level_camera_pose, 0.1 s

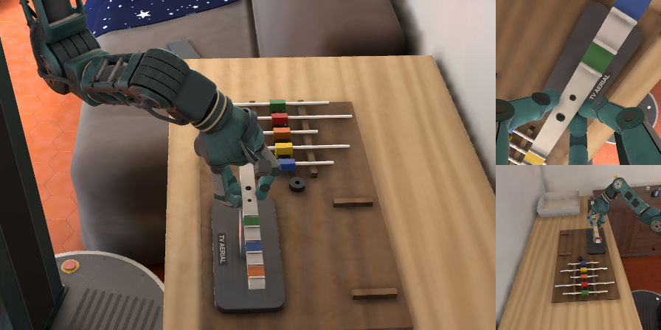R 5 769 766, 16 99 0, -99 16 -6, 15, tips 0 -30 153, 7 4 152, -7 4 153. Camera 916, 2 68 73, 100 -2 0
R501692442516599500401516494015t500500500i500500500m500500500

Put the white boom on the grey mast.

R501692442516599500401516494000t500510496i493496496m509495495
